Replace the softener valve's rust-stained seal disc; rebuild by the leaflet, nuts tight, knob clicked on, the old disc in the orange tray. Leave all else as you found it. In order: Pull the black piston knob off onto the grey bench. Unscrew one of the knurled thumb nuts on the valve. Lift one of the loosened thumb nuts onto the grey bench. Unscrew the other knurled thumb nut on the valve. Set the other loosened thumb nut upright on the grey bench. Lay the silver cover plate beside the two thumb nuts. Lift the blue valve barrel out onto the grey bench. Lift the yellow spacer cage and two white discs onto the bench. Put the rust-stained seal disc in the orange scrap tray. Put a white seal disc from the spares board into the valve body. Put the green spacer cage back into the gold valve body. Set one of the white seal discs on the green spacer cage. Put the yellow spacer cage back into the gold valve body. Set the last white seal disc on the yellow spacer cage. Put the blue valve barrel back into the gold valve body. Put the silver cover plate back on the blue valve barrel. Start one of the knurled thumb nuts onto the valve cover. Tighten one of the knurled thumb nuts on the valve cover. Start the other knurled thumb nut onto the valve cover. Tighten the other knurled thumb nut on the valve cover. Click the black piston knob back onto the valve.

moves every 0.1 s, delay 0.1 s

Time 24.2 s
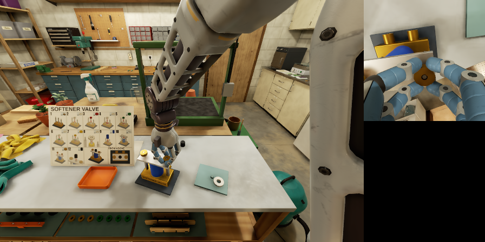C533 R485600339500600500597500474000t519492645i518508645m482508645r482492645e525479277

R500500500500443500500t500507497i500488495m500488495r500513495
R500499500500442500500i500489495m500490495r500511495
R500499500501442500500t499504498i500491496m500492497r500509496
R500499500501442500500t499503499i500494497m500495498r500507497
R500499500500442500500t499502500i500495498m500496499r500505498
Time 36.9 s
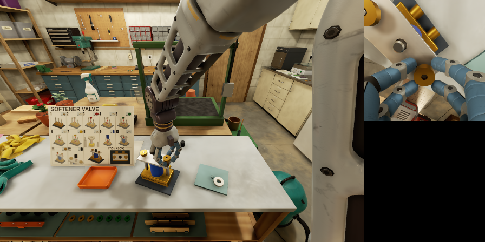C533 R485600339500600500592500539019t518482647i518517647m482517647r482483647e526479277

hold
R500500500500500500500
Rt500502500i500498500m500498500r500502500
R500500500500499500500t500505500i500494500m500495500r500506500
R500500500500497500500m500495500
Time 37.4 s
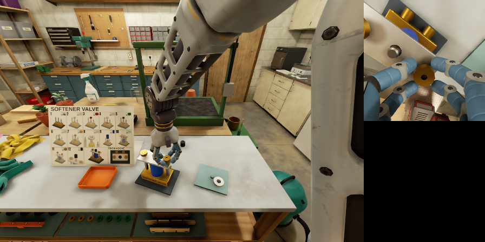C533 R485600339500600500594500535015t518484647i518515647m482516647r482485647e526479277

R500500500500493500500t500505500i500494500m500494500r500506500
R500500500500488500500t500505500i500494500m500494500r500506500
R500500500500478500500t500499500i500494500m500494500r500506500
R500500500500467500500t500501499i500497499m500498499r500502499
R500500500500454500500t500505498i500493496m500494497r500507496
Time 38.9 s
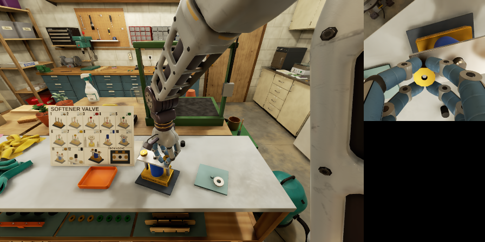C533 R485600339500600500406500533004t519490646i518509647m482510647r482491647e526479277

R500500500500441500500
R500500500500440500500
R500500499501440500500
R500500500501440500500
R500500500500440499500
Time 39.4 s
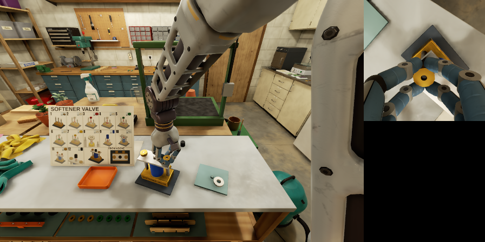C533 R485600339499600500426500432001t519490646i518507646m482508646r482492646e526479277

R500500500500440499500
R500500500500440500500
R500499500501440500500
R500499500501445500500
R500493500500465500500
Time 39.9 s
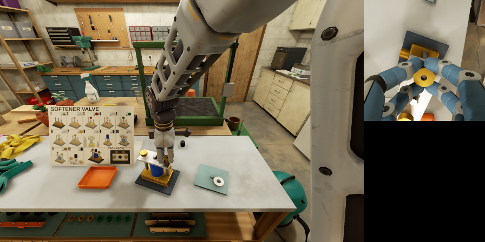C533 R485600339500600500523500403001t519490646i518507646m482508646r482492646e526479277

R501488501500488500500
R503482504500508500500i500496498
R506481509500523500500
R512488519500537500500
R518497528500547500500
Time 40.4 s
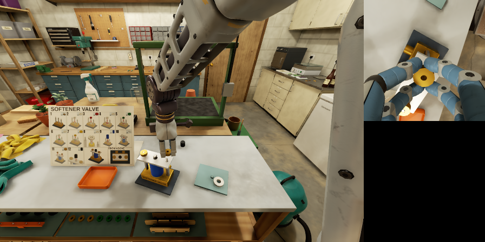C533 R487592343500600500505500400001t519490646i518507646m482508646r482492646e528478275

R521507531499551500500
R521513530500552500500
R519520528500552500500
R518524526500553500500
R516528524500553500500
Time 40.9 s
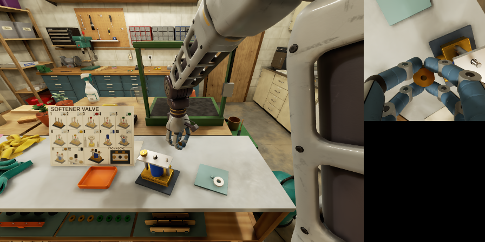C533 R498600358500600500422499438001t519490646i518507646m482508646r482492646e528483288

R514530521500552500500
R512533518500552500500
R510535515500553500500
R508537511500553500500
R506537508501552500500
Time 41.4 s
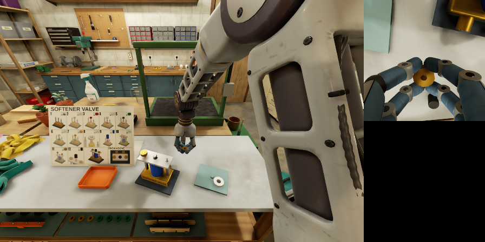C533 R504618367500600499404500528001t519490646i518507646m482508646r482492646e526491302

R504537506501551500500
R502536503500547500500
R501529501500531500500
R501519500500513500500
R500509500
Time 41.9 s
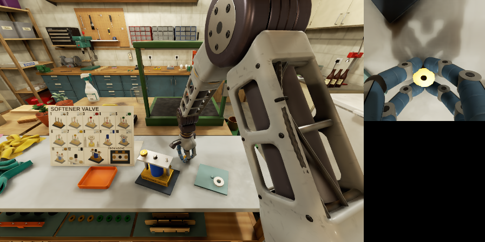C533 R505634369500600500441500580001t519490646i518507646m482508646r482492646e524499312

R500503500
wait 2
R500501500t500501499i500498499m500498499r500502499
R500502500t500494500i500506500m500506500r500494500
Rt500487501i500515501m500514501r500485501
R500500500t499485501i500517501m500517501r500483501
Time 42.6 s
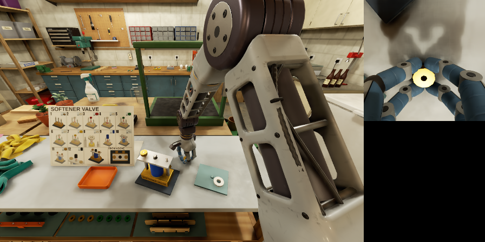C533 R505635369500600500441500580010t519486646i518512646m482512646r482488646e524499312

R500492500t499487501i500514501m500515501r500484501
R500482500500503500500t500492500i500507500r500488500
R499469500500519500500t500498500m500503500r500496500
R497460499500536500500t500501500m500499500r500501500
R494455497500546501500
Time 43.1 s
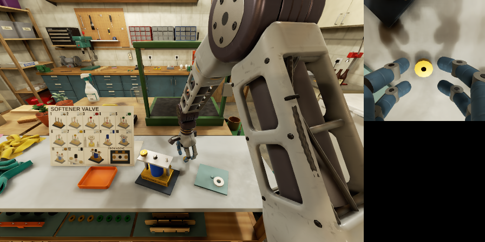C533 R504623368500600500464500593036t518474647i518525646m482526647r482473647e526494306

R490456495500551501500m500499500
R484458493500553500500
R479460490499553500500
R474465487499553501500
R469470485500553501500
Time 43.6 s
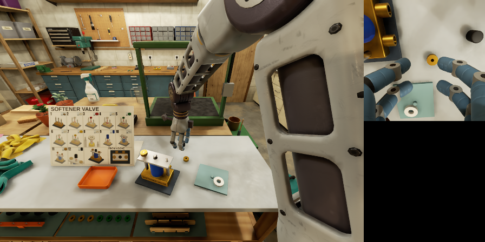C533 R495602364500600500554500584035t518475647i518526646m482525647r482475647e526486293

R464477483500553500500
R462482481499553500500
R460489481499553501500
R459493480499553501500
R458498480499553501500
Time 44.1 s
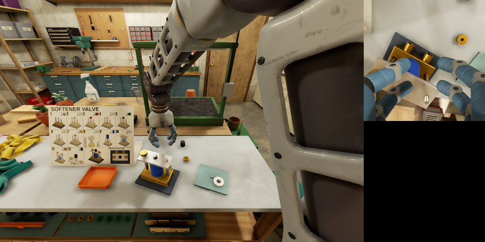C533 R475593354500600500600500504035t518475647i518526646m482525647r482475647e520484286

R459501480500552500500
R466503484500544500500
R475504488500532501500
R487503494500518501500
hold
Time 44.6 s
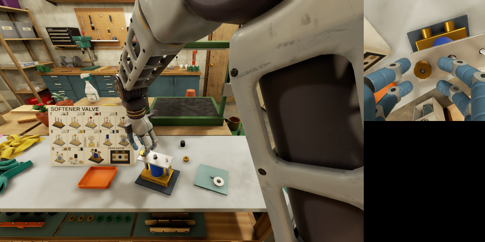C533 R460594347500600501581500441035t518475647i518526646m482525647r482475647e513485284

hold
hold
R501512500t500502500i500499500m500498500r500502500
R500522501t500505500i500495500m500495500r500505500
R500518501t500505500m500495500r500505500
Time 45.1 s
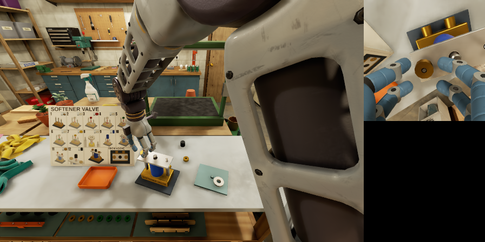C533 R460599347500600500580500440032t518477647i518524646m482523647r482477647e512487286

Rt500505500i500496500m500494500r500505500
Rt500505500i500496500m500494500r500505500
R500500500t500505500i500496500m500494500r500505500
Rt500505500i500496500m500494500r500505500
Rt500505500i500496500m500494500r500505500
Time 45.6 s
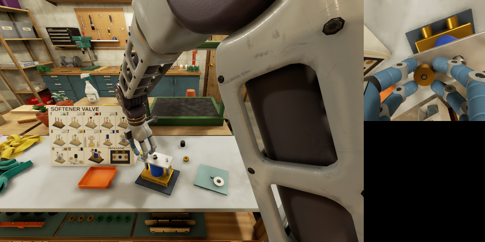C533 R460600347500600500580500440017t518485647i518518646m482515647r482484647e511487286

Rt500505500i500496500m500494500r500505500
Rt500505500i500496500m500494500r500505500
R500500500500499500500t500505500i500495500m500494500r500506500
R500500500500498500500t500500499m500499499r500501499
R500500500500494500500t500499499i500495500r500500499
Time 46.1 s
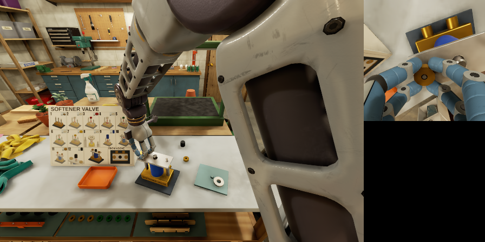C533 R460600347500600500581500442007t518490647i518512647m482510648r482489647e511487286

R500501500500488500500t500503499i500498499m500495498r500504498
R500500500500478500500t500507498i500494497m500490497r500510497
R500500500500467500500t500510497i500490495m500486495r500515495
R500500500500455500500t500507497i500491496m500489495r500511496
R500500500500447500500t500506497i500492497m500489495r500510496
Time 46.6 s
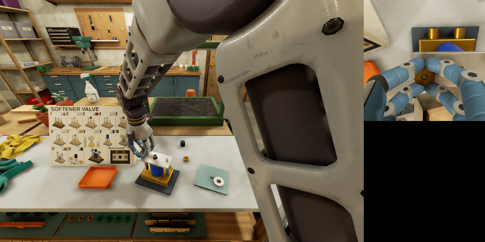C533 R460600347500600500599500486000t519494645i518509645m482504646r482494646e511487287

R500499501500443499500i500492497r500509496
R500499501501442499500t499506497i500490496m500489495r500511495
R500499501501442500500t499507497
R500499500500442500500
R499499500500442500500
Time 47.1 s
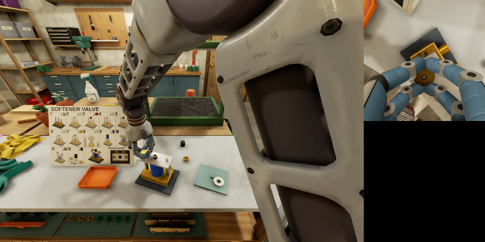C533 R460600347500600500562500578000t520495645i518508645m482503645r482494645e511487287

R499499500500442500500i500490496m500489495
R500499500500442500500
R500499500500442500500
R500499500500442500500
R499499500500442500500
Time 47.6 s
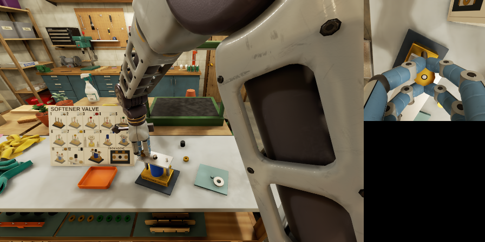C533 R460600347500600500463500593000t520496645i518508645m482503646r482494645e511487287

R499499500501442500500
R500499500501442500500
R500499499500442500500
R500499499500442499500
R500500499500442499500
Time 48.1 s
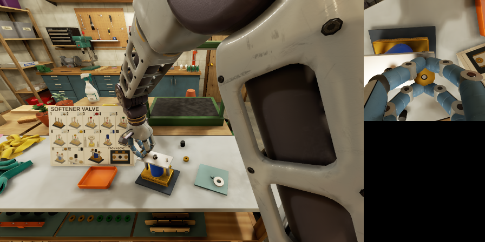C533 R460600347500600500401500514000t520496645i518508645m482503646r482494646e511487287

R500500499500442500500
R500499499500443500500
R500499499501443500500
R501500500501442499500
R501500500500442499500
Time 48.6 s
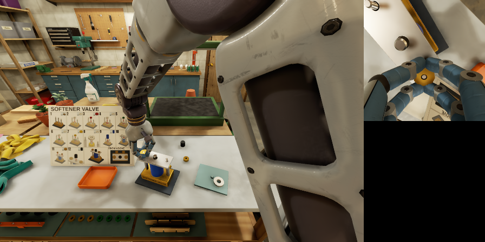C533 R460600347500600500438500422000t520496645i518508645m482503646r482494646e511487287

R501500500500442499500
R501500500500442500500
R501499500501442500500
R501500500501446500500
R500500500500465500500
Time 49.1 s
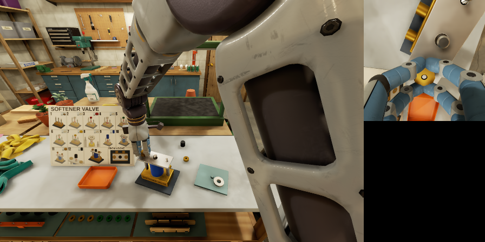C533 R460600347500600500535500406000t520496645i518508645m482503646r482494646e511487286

hold
R501500500500498500500
hold
Rr500512495
R500500501500504500500t499501499i500495498m500495497r500506497
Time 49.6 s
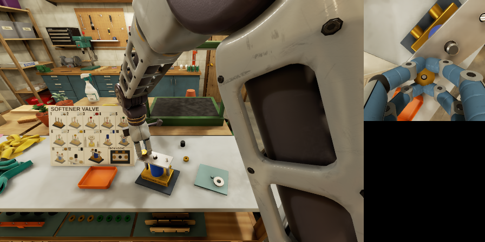C533 R460600347500600500546500411000t520496645i518508645m482503646r482494646e511487287

R500500501500510500500t499493501i500503500m500506500r500497500
R500500500500521500500t499488502i500509502m500513501r500490501
R501500500500533500500t499488501i500510501m500514500r500488501
R501500500500545500500t499490501i500509502m500513501r500488501
R500500500500554500500t500497500m500506500
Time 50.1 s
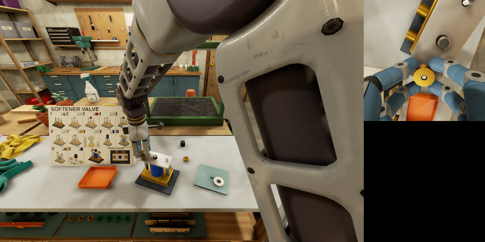C533 R460600347500600500501500400019t519482646i518517646m482517646r482483646e512487286

R499500500499557500500i500501500m500501500r500498500
R500500500499558500500t500502500i500499500r500501500
R500500500500558500500r500502500
R500500500500558500500r500502500
R500500500500558501500
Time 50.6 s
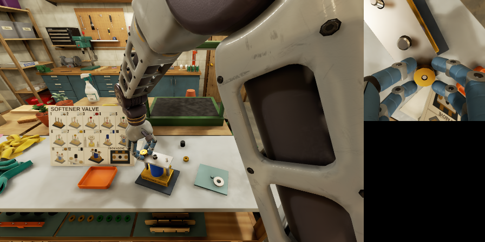C533 R460600347500600500414500449019t518483647i518517647m482518646r482482647e511487287

R500500500500559501500
R500499500500558500500
R500500500499558500500
R500500500499558501500
R500500500500558501500
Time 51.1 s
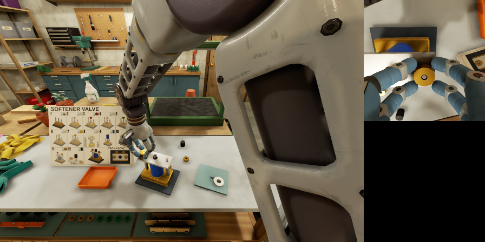C533 R460600347500600500413500550018t518483647i518517647m482518646r482483646e511487287

R500500500500558500500
R500500500500558500500
R500500500500558500500
R500500500500558501500
R500500500499558501500
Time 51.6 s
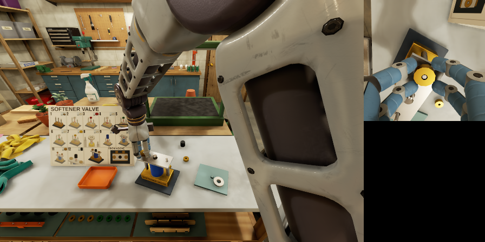C533 R460600347500600500500500600018t518483647i518517647m482518646r482483646e511487286

R500500500499559500500
R500500500500559500500
R500500500500558500500
R500500500500558500500
R500500500500558500500
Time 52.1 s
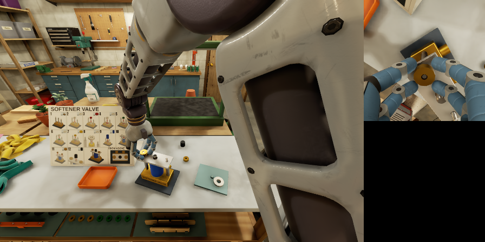C533 R460600347500600500587500549018t518483647i518517647m482518646r482483646e511487287

R500500500500558501500
R500500500500558501500
R500500500499558500500
R500500500499554500500
R500500500500535500500
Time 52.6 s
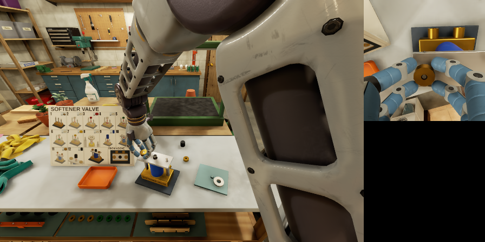C533 R460600347500600500587500450018t518483647i518517647m482518646r482483646e511487287

hold
R500500500500502500500
hold
Rt500502500i500498500m500499500r500501500
R500500500500499500500t500505500i500494500m500496500r500505500
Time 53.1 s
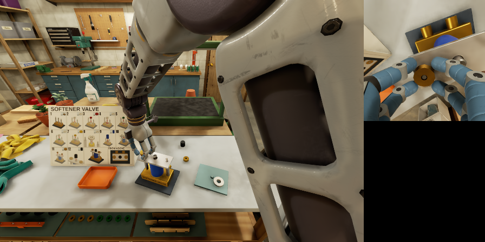C533 R460600347500600500580500440018t518483647i518517647m482518646r482483646e511487287

R500500500500497500500t500505500
R500500500500494500500t500505500i500494500m500496500r500505500
R500500500500489500500i500497500m500496500r500504500
R500500500500478500500i500499499m500496500r500501500
R500500500500466500500t500503499i500494498m500496499r500505498
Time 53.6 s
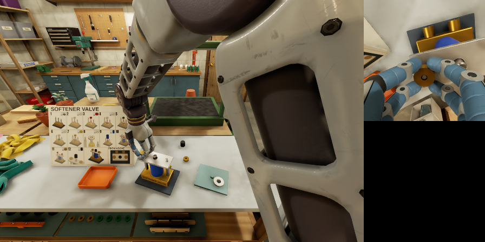C533 R460600347500600500590500456005t518490647i518511647m482512646r482488647e511487287

R500500500501455500500t500507497i500489496m500492497r500510496
R500500500501447500500t500508497i500488495m500491496r500512495
R500499500500443500500t500506498m500493497r500509497
R500499500500442499500t500504498i500493497
R500499500501442500500t499502499i500495498m500497499r500505498
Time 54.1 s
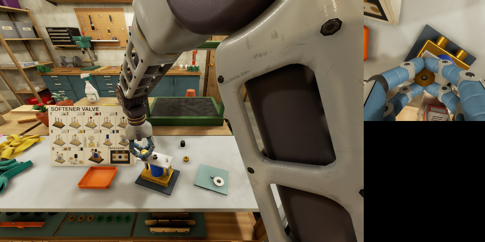C533 R460600347500600500589500546000t519493646i518507646m482508645r482492646e511487287

R500499500501442500500t499501500i500497499m500499500r500504499
R500499500500442500500t499500500i500498499m500499500r500502499
R500500500500442499500i500499499m500501500r500501499
R500500500500442500500t500499500r500501500
R500500500500442500500i500499500m500501500
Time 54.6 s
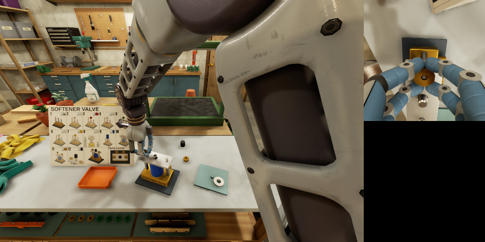C533 R460600347500600500504500600000t519493646i518508646m482509645r482491646e511487287

R500500500500442500500i500499500r500501500
R500500500501442500500m500501501
R500500500501442500500
R500500500500442499500i500500499
R500500500500442499500t499499500m500501500
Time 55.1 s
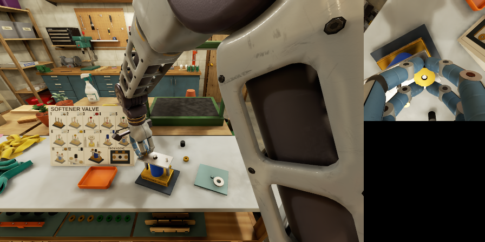C533 R460600347500600500415500553000t519492646i518509646m482509646r482491646e511487287

R500500500500442500500i500499500r500501500
R500500500500443500500i500500501r500501500
R500500500500443500500t500501500i500497500m500499500r500503499
R500500500501442500500i500497499m500498500
R500500500501442500500
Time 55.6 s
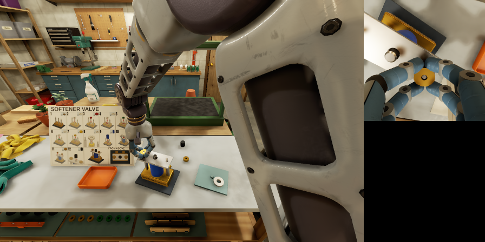C533 R460600347500600500411500454000t519492646i518508646m482509646r482492646e512487286

R500500500500442499500i500498499m500499500r500502499
R500500500500442499500t500499500i500499499m500501500r500501499
R500500500500442500500
R500500500501442500500i500499500r500501500
R500500500501442500500r500501500
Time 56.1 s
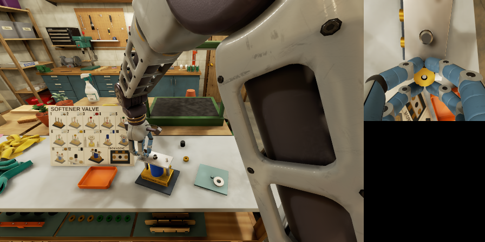C533 R460600347500600500496500400001t519492646i518509646m482509646r482491646e511487286

R500500500500446500500t499500500i500498499m500499499r500502499
R500500500500465500500
Rm500501500r500502499
R500500500t500501500i500498499m500499500r500503499
Ri500496499m500498500r500504499
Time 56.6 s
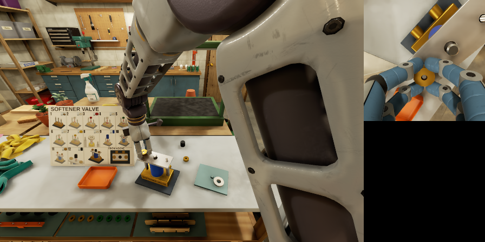C533 R460600347500600500546500411000t519492646i518508646m482509646r482492646e512487286

hold
R500500500500504500500t500499500i500500499m500501500r500501500
R500500500500509500500t500494500i500505500m500505500r500495500
R500500500500521500500t500491501i500509501m500508501r500492501
R500500500500533500500t499492501i500509501r500491501
R500500500500545500500i500507501m500505501r500492501
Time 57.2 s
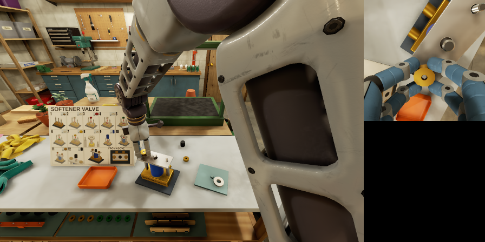C533 R460600347500600500518500402015t519484647i518515646m482515646r482485647e512487286

R500500500499553500500i500503500m500502500r500497500
R500500500499557500500
R500500500500558500500i500499500
R500500500500559500500
R500500500500559501500
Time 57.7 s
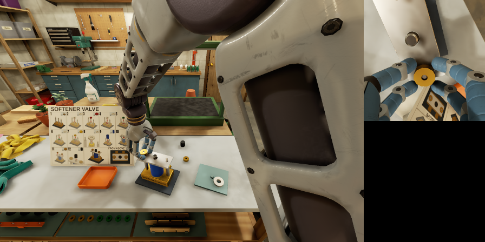C533 R460600347500600500426500432019t518483647i518517647m482517646r482482647e511487286

R500500500500558501500
R500500500500558500500
R500500500499558500500
R500500500499558501500
R500500500500558501500
